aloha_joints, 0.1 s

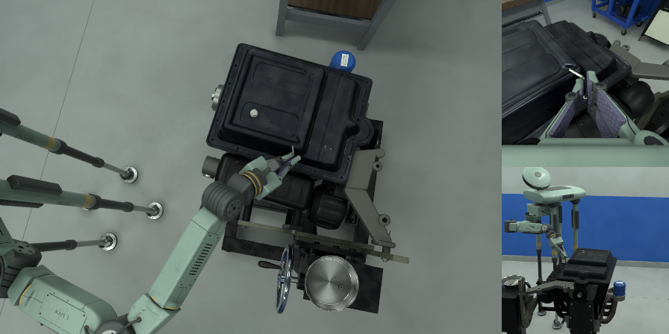R joints -27 103 -86 87 -104 46 35, 396 729 1018, -2 82 -58, 100 2 -1, 4. Torso joints 617. Camera 476 552 1885, -14 9 -99, 56 83 0
[-0.471, 1.803, -1.494, 1.521, -1.823, 0.803, 0.607, 0.03, 0.617]

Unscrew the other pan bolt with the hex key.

[-0.463, 1.703, -1.400, 1.399, -1.503, 0.802, 0.048, 0.00, 0.617]
